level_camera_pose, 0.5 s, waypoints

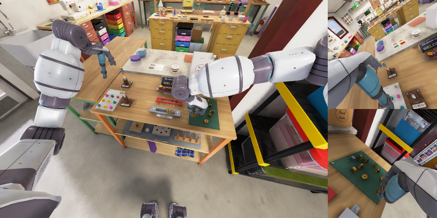R 191 551 399, -1 100 -1, 100 1 -4, 3, tips 21 42 153, 24 75 155, 8 54 85. L -341 378 617, 0 100 0, -6 0 -100, 119, tips 21 13 152, 30 -130 154, 6 -130 154. Base. Camera 1477, 0 79 62, 100 0 0
R548638350499600499600501496003t500500500i500500500m500500500 L415594404500600500494500400119t500500500i500500500m500500500 B500500500

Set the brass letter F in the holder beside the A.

R515638363496600495556507582000t501514496i502487496m500500494 L415595404500600500494500400119
